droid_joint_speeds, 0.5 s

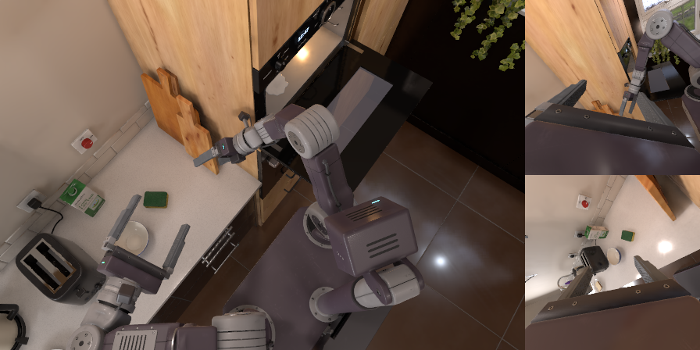R joints 15 22 130 90 38 -65, 470 -132 446, 52 50 -70, -30 -66 -69, 92. L joints 40 -8 112 75 107 33, 337 105 794, 34 -93 -18, -77 -16 -62, 110. Torso joints 995. Camera 41 129 1554, 23 -28 -93, -79 -61 -1

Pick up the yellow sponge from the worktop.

[-0.40, 0.43, -0.52, 0.04, -0.30, -0.40, 0.19, 0.00, 0.00, 0.00, 0.00, 0.00, 0.00, 0.00, 0.000]
